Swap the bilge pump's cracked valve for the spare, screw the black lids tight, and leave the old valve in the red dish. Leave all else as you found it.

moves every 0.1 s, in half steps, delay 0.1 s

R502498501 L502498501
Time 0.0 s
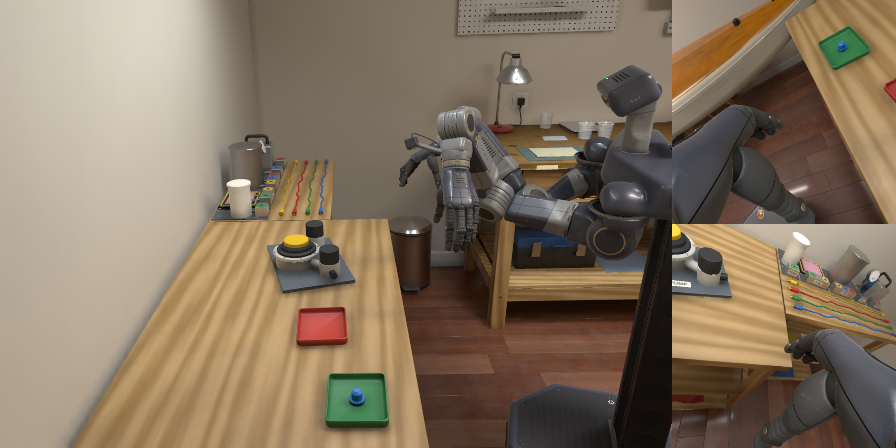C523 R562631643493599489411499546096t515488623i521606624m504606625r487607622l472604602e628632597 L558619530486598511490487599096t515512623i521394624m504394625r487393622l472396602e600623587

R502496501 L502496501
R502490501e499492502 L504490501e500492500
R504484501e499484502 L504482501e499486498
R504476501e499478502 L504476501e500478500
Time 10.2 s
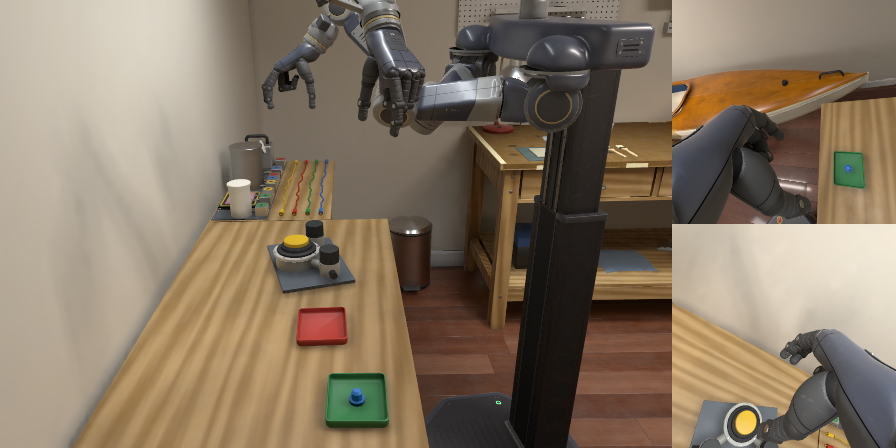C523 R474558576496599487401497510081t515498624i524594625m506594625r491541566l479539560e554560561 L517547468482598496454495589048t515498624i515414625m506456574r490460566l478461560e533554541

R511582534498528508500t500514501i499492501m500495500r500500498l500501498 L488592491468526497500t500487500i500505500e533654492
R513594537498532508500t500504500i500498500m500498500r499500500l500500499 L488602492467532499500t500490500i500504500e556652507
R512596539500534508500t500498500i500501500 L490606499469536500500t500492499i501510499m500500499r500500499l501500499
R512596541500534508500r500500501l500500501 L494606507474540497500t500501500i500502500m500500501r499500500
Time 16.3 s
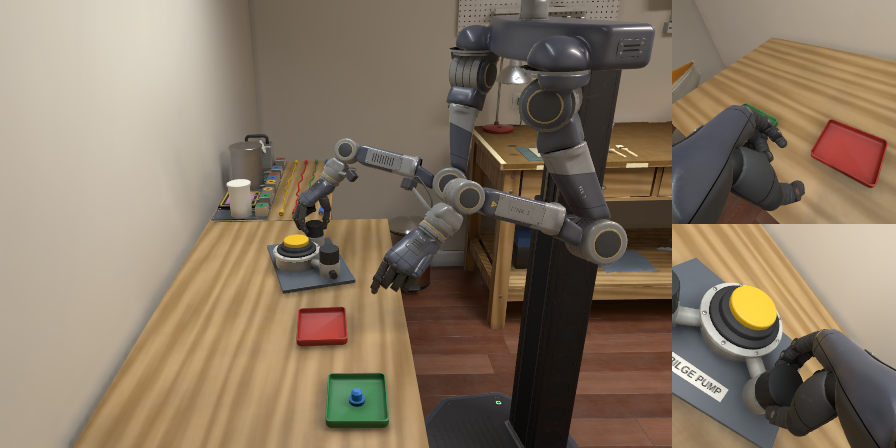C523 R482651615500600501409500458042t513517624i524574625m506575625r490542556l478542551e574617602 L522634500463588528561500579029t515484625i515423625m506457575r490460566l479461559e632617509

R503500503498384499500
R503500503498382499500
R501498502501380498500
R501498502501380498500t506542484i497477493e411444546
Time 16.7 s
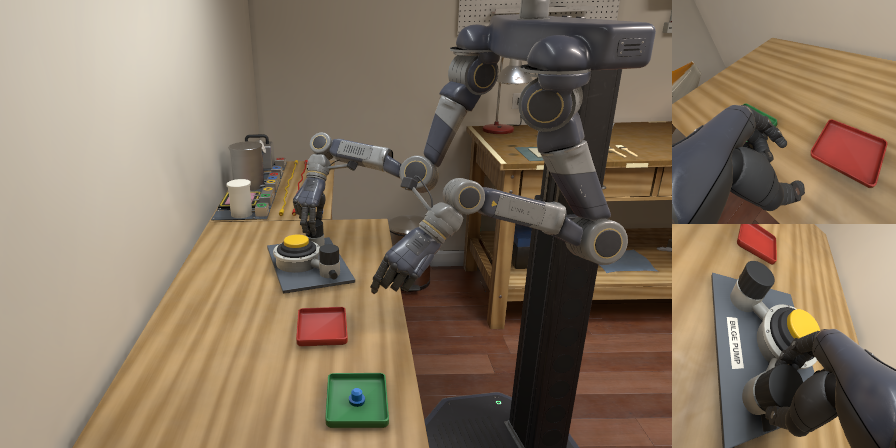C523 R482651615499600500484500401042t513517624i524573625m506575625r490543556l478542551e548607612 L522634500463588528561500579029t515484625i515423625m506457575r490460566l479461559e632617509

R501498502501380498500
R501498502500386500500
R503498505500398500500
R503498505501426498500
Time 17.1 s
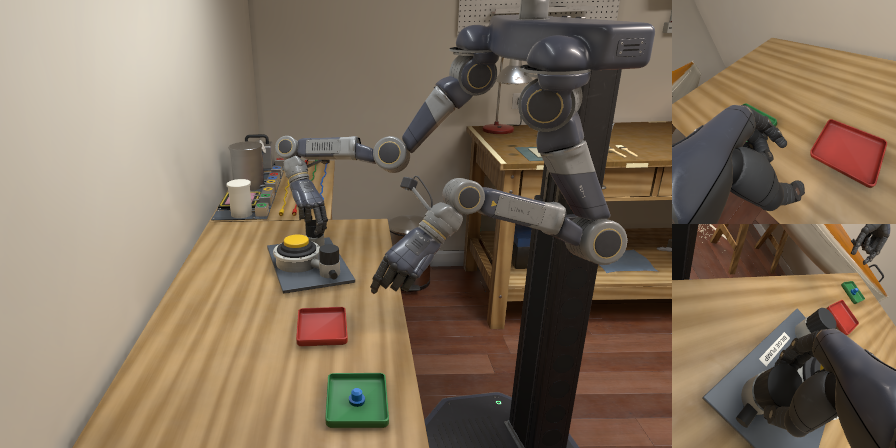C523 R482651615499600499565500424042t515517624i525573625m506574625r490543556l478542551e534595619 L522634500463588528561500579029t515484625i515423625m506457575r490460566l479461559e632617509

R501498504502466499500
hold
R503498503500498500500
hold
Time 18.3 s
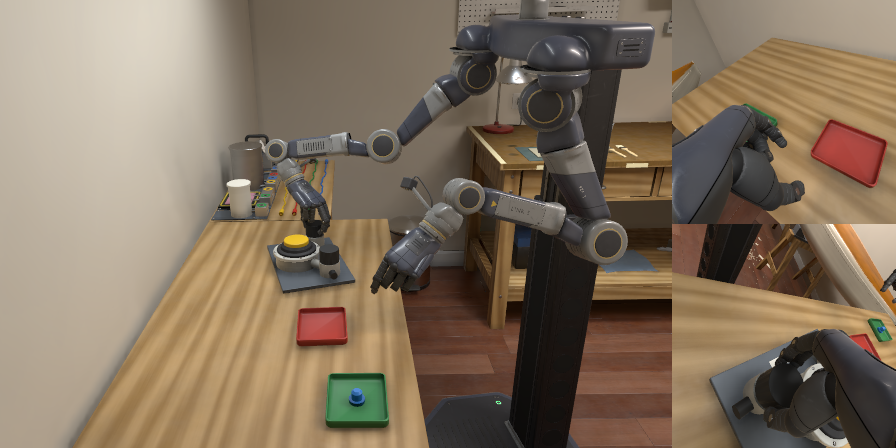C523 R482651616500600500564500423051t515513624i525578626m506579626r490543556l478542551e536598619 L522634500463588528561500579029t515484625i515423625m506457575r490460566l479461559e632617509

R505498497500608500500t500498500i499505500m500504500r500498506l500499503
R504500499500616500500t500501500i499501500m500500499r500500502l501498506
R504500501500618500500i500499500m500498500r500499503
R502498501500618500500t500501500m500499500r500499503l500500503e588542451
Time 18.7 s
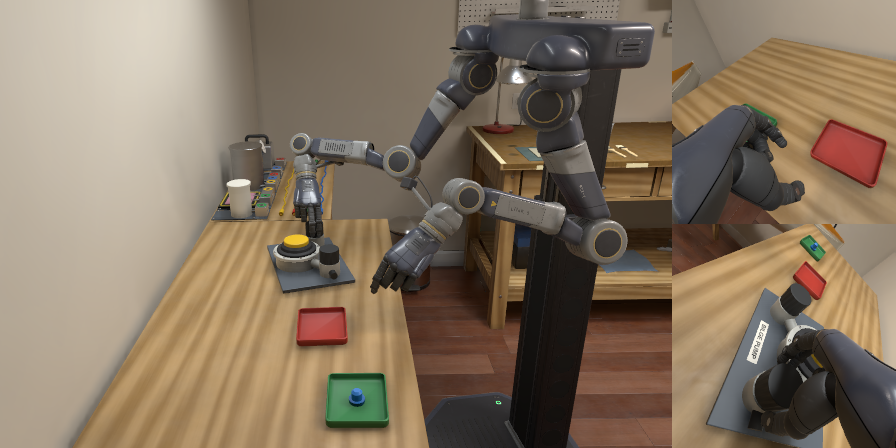C523 R482651615500600500487500401059t515510624i524584626m506583625r490541561l478539557e552609610 L522634500463588528561500579029t515484625i515423625m506457575r490460566l479461559e632617509

R501498502500618500500t500501500r500499503l500500502
R501498502500614500500r500500502
R499498502500608500500e593526480
R500498500500604500500r500501501
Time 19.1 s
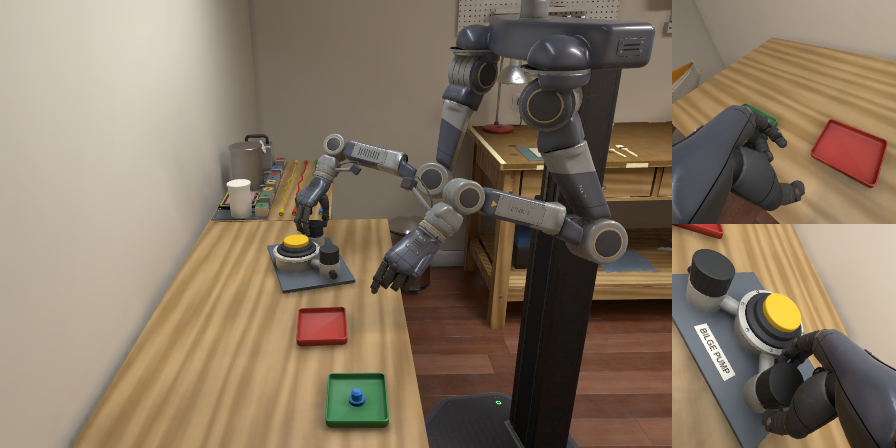C523 R482651616500600500416500446057t515511624i524583626m506583625r490540565l478539559e573617603 L522634500463588528561500579029t515484625i515423625m506457575r490460566l479461559e632617509

R501498498500600500500
R501498498502600501500e539494465
R501498498500602500500
R501500496500604500500
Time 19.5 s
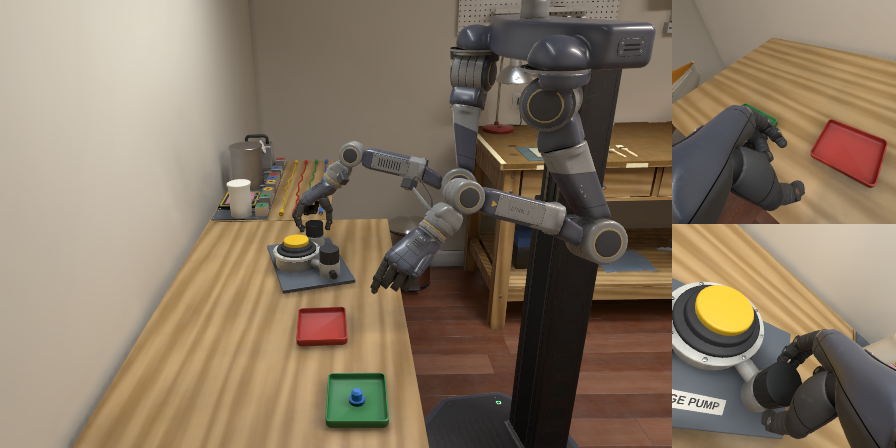C523 R482650616500600500402500520057t515511624i524583626m506583625r490540566l478539559e582616595 L522634500463588528561500579029t515484625i515423625m506457575r490460566l479461559e632617509

R501502496501608498500
R501500496501612498500
R501498498501612498500
R500498500502608499500
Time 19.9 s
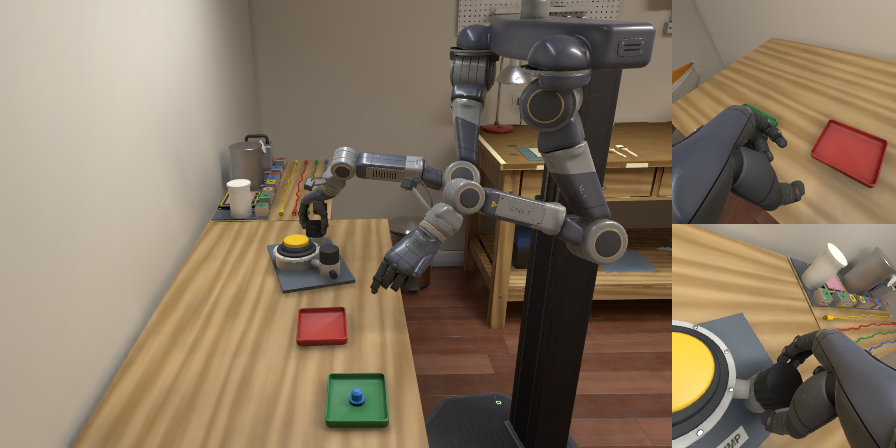C523 R482651615500600499448501585057t515511624i524583626m506583625r490540566l478539559e572605580 L522634499463588528561500579029t515484625i515423625m506457575r490460566l479461559e632617509

R499496502502582501500
R499494502502540501500
hold
hold
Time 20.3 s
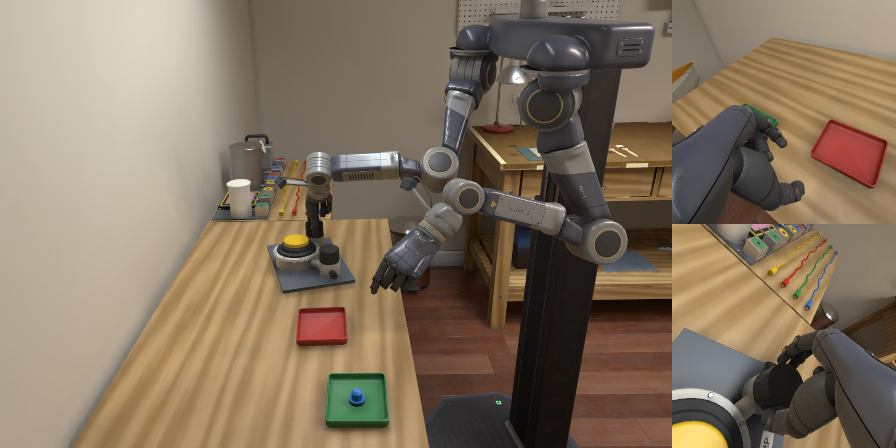C523 R482651616500600501493499600057t515511624i524583626m506583625r490540566l478539559e563599578 L522634499463588528561500579029t515484625i515423625m506457575r490460566l479461559e632617509

hold
R502500501t500505500i499495500m500495500
R502500501498498499500
R501500502498496499500t500505500i500495500m500495500
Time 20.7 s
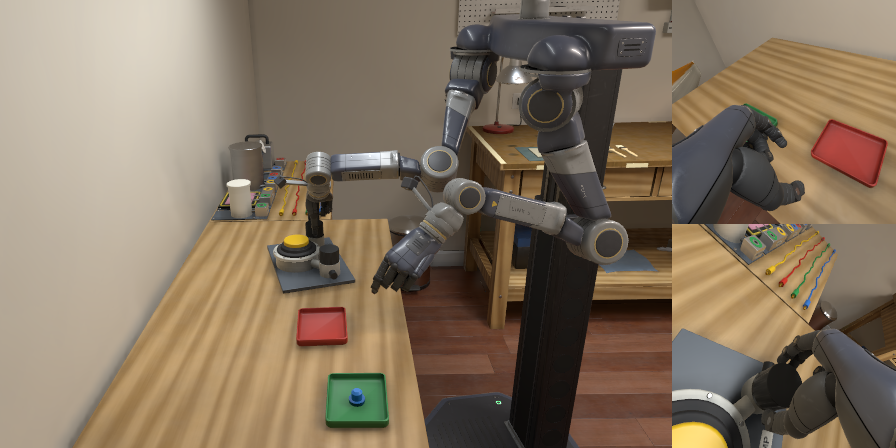C523 R482650615500600500493500600052t515513624i524580626m506580625r490540566l478539559e563599578 L522634500463588528561500579029t515484625i515423625m506457575r490460566l479461559e632617509

R501500502500492500500t500504500i500495500m500495500
R502500501499478502500t500499500i500494500m500495500
R502498501499458502500i500497500m500500499e537520502
R502500501500432500500t500508499i500495499m500496499
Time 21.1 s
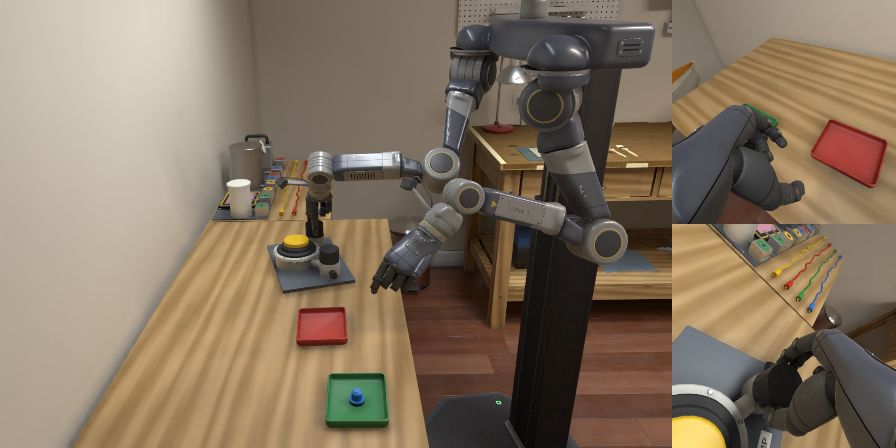C523 R482650616500600500480500598047t516514624i524576626m506576626r490540566l478539559e568601579 L522634500463588528561500579029t515484625i515423625m506457575r490460566l479461559e632617509

R502500499500410500500t500519497i499492498m500493498r500500497l501500497
R502498501500398500500t501524495i499488497m500489497
R502498501500394500500t501522496m500488497r500500497
R501498502500394500500t501522496i499486498m500487497r500500497l501500498
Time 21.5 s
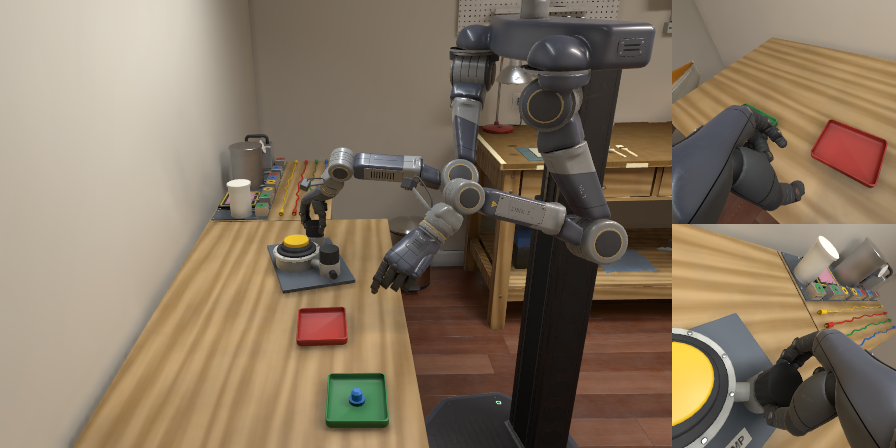C523 R482651615500600500430500571044t516517624i524576625m506576625r490540563l479539557e578609585 L522634500463588528561500579029t515484625i515423625m506457575r490460566l479461559e632617509

R501498502500394500500l501500498
R502498501498396499500r500500497l500500498
R504498501498396499500t501523495l500500498e461508537
R504500501498396499500r500501497l500500498
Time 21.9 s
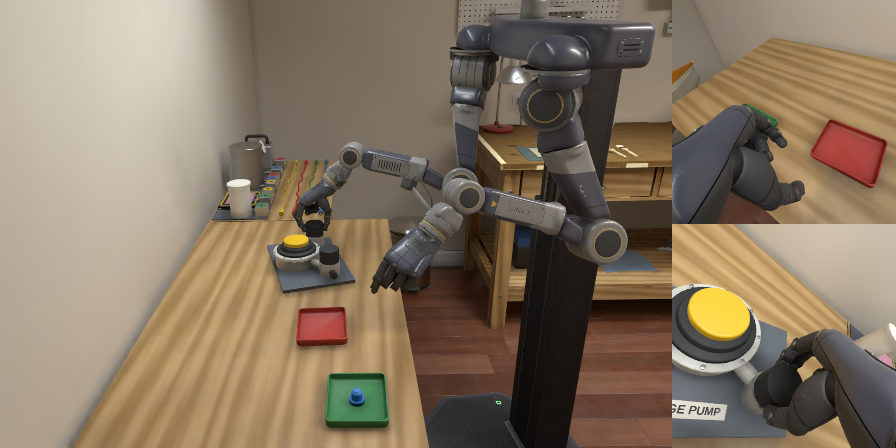C523 R482650615501600501401501490043t516517624i524575626m506575625r490540560l479539554e578617601 L522634500463588528561500579029t515484625i515423625m506457575r490460566l479461559e632617509

R504500501498392499500
R504500501498386499500l500501498e400470518
R504500501498382499500r499501498
R502498501500382500500
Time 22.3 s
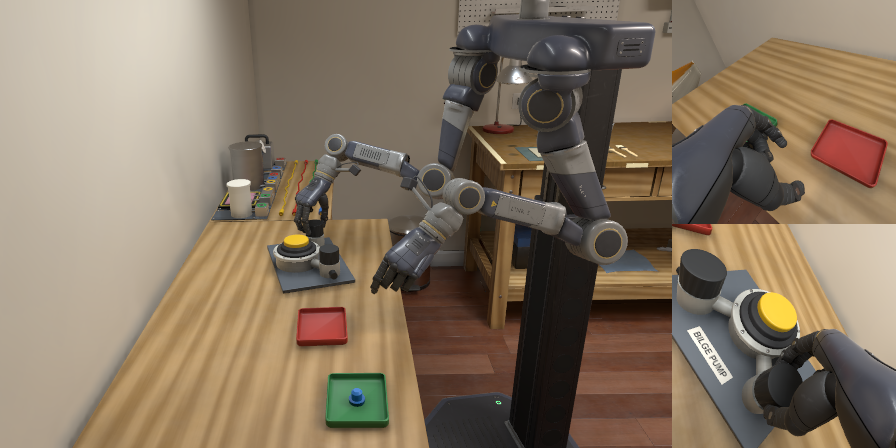C523 R482650615500600500440500420043t515517624i524574626m506575625r490541557l479540552e558612606 L522634500463588528561500579029t515484625i515423625m506457575r490460566l479461559e632617509

R502498501500382500500
R504498501500382500500t502524495i498488497r500502499l500501499
R502498501500382500500e423442541
R502498501500386500500
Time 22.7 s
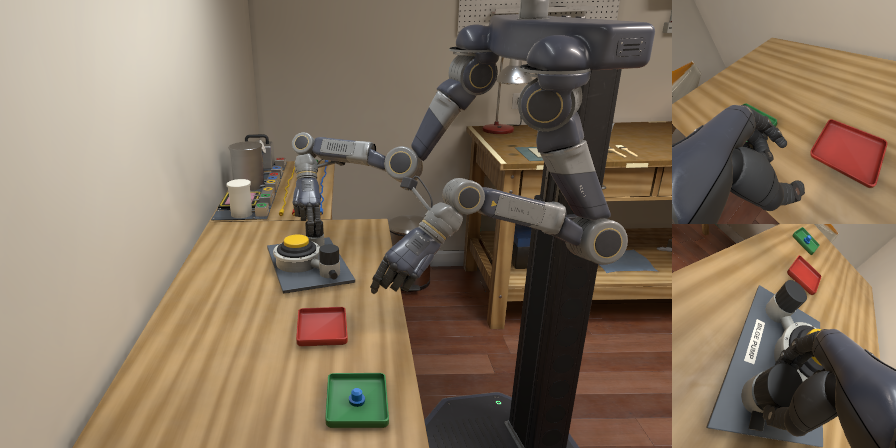C523 R482650615500600501526501403043t516516624i524574626m506575625r490543556l478541551e540601616 L522634500463588528561500579029t515484625i515423625m506457575r490460566l479461559e632617509

R502498501498400501500
R503498503498422499500
R501498502500456500500
R502498501
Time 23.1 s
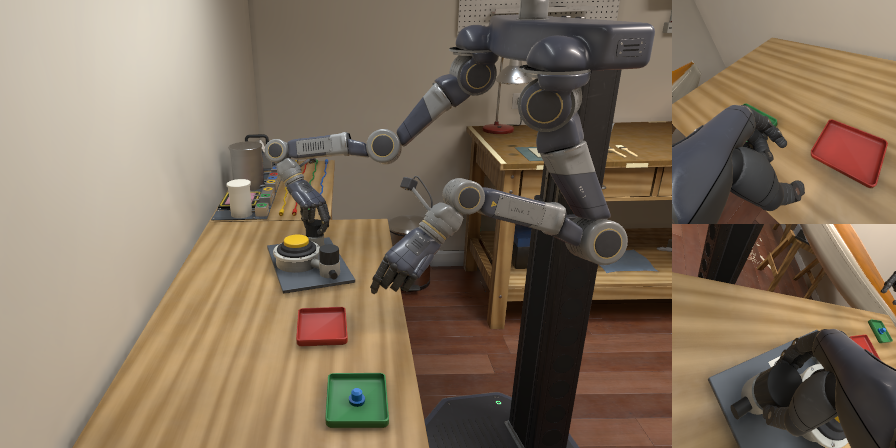C523 R482650615500600500578500438043t516517624i523575625m506575625r490543556l478541551e532593620 L522634500463588528561500579029t515484625i515423625m506457575r490460566l479461559e632617509

hold
hold
Rt501517497i499491498m500492497
R502498501499504502500t500505500i500497500m500497500
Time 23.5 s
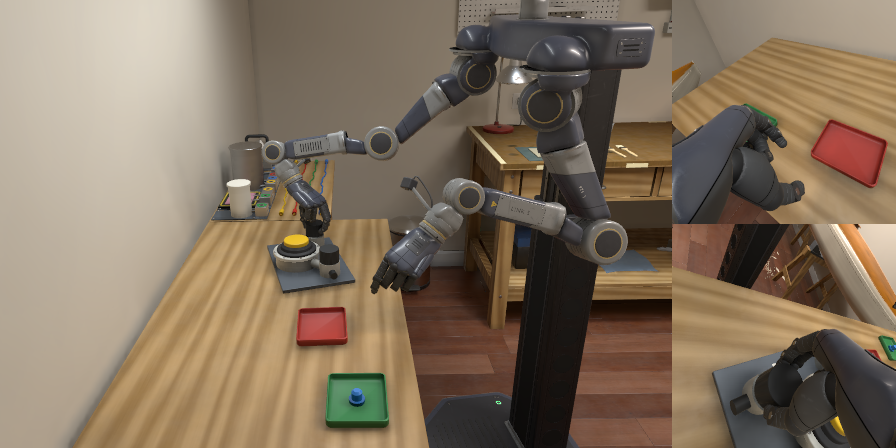C523 R482650616500600500582500443043t515517624i523575625m506575625r490543556l478541551e531592620 L522634500463588528561500579029t515484625i515423625m506457575r490460566l479461559e632617509

R502498501499516502500t500499500i500501500m500501500
R502498501500532500500t500498500i500502500m500502500
R502500501500558500500t501497500i500503500m500503500
R501500498500584500500t501496500i500504500m500504500
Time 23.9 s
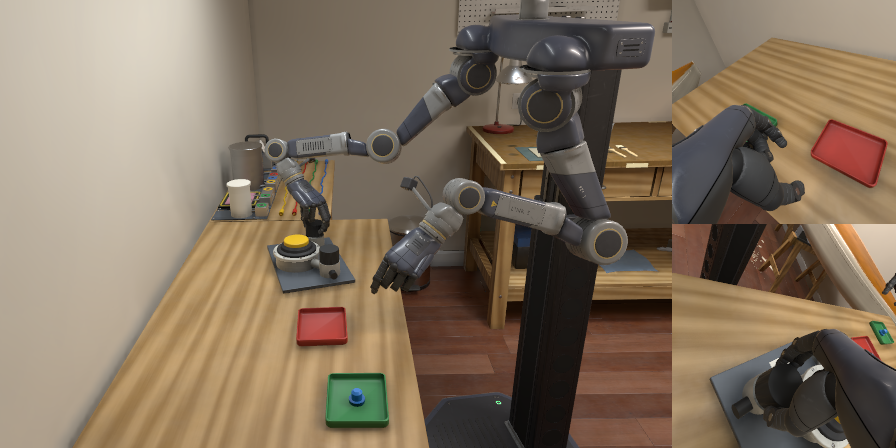C523 R482650616500600500566500425049t515514624i524578626m506579626r490543556l478541551e535596619 L522634500463588528561500579029t515484625i515423625m506457575r490460566l479461559e632617509

R501500498500602500500t500496500i500506500m500504500r500499502l500500503e553548467
R502500499500612500500i500504500r500498506l501497504
R504500499500618500500t500499500r500498504l501498506
R504498501500618500500r500498506l500499503
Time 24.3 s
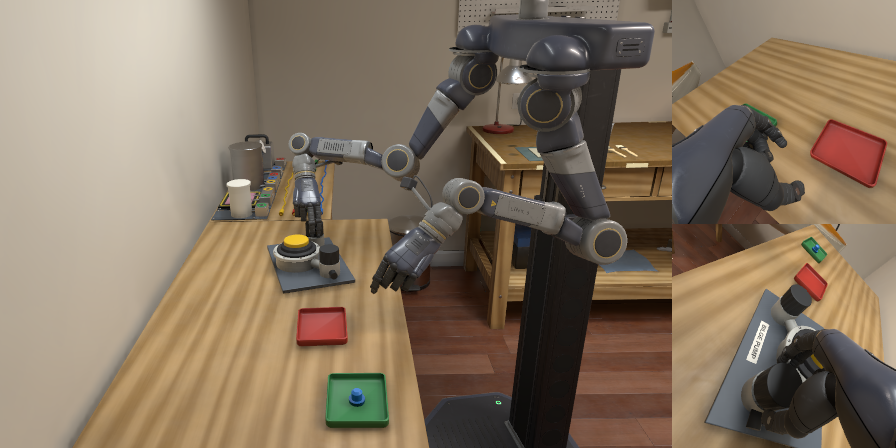C523 R482650615500600500489500401057t515511624i524583626m506583626r490541560l479539555e549607611 L522634500463589528561500579029t515484625i515423625m506457575r490460566l479461559e632617509

R504498501500618500500r500499505l500500502e594542453
R502498501502618501500l500500502
R501498502502612501500r500500502
R501498502500606500500l501500502e588522482
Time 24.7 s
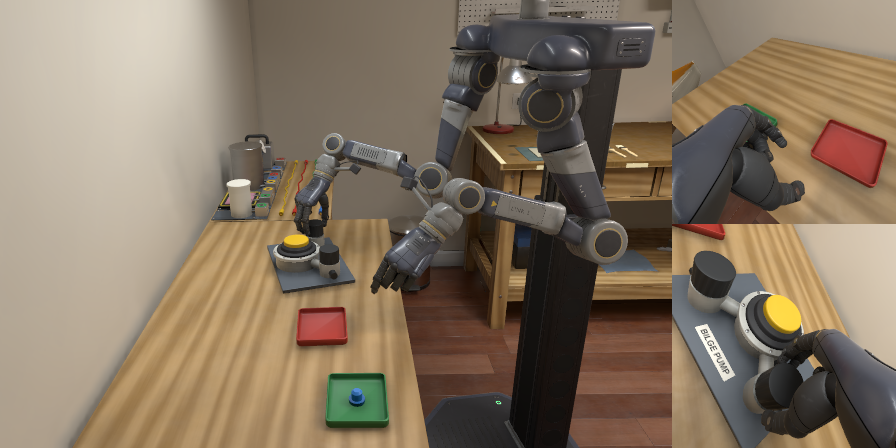C523 R482650616501600501416501445057t515511624i524583626m506583626r490540565l478539558e570616603 L522634500463588528561500579029t515484625i515423625m506457575r490460566l479461559e632617509

R502498501500602500500r500500501
R501498498499600502500e550502474
R501500498499600502500l500500501
R501500496500604500500
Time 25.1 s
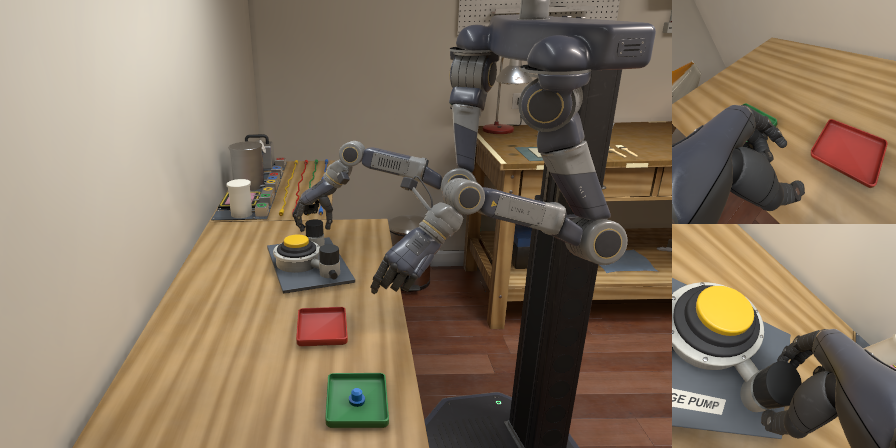C523 R482650616500600500400500509057t515511624i524583626m506583626r490540566l479539559e581617600 L522634500463589528561500579029t515484625i515423625m506457575r490460566l479461559e632617509

R501500498501608498500
R501500496501610498500
R501500496501612498500
R501498498501610498500
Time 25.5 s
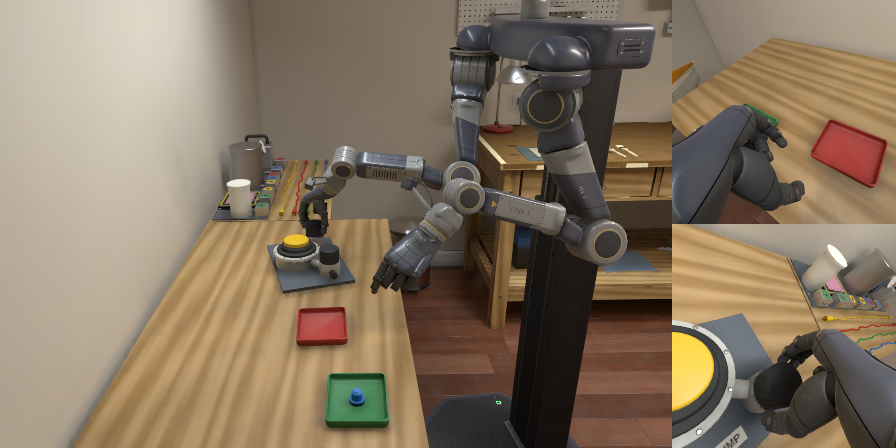C523 R482651615500600499447501585057t515511624i524583626m506583626r490540566l479539560e575606581 L522634499463588528561500579029t515484625i515423625m506457575r490460566l479461559e632617509

R500496500502602499500
R499494502502564501500
hold
hold
